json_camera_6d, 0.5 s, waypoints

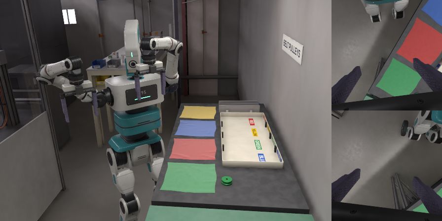R -404 27 1462, 5 93 36, 87 -21 44, 128. L -73 -80 1555, 5 93 36, 87 -21 44, 128. Base. Camera 844, -5 -93 -36
{"right": {"position": [-0.404, 0.027, 1.462], "rotation": [-0.488, -0.291, 0.823, 0.872, -0.215, 0.440], "gripper": 0.128}, "left": {"position": [-0.073, -0.080, 1.555], "rotation": [-0.488, -0.290, 0.823, 0.871, -0.214, 0.441], "gripper": 0.128}, "base": [0.000, 0.000, 0.000]}

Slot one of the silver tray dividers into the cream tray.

{"right": {"position": [-0.405, 0.027, 1.463], "rotation": [-0.487, -0.288, 0.824, 0.872, -0.215, 0.440], "gripper": 0.128}, "left": {"position": [-0.074, -0.081, 1.555], "rotation": [-0.488, -0.289, 0.824, 0.871, -0.216, 0.441], "gripper": 0.128}, "base": [0.039, 0.004, 0.225]}
